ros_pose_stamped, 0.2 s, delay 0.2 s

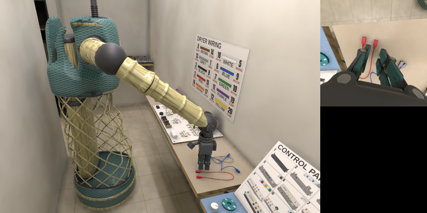R 691 -674 906, 6 -1 -100, 10 99 0, 26. Base. Camera 442 -1426 1589, 3 89 -45, 100 -2 3
pose: {position: {x: 0.6910, y: -0.6743, z: 0.9058}, orientation: {x: 0.051, y: 0.998, z: -0.002, w: 0.031}}
gripper: {position: 0.0261}
base: {forward: 0.0000, left: 0.0000, turn_left: 0.000}

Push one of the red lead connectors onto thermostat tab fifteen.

pose: {position: {x: 0.6931, y: -0.6775, z: 0.8918}, orientation: {x: 0.033, y: 0.999, z: 0.000, w: 0.031}}
base: {forward: -0.0001, left: 0.0000, turn_left: -0.001}
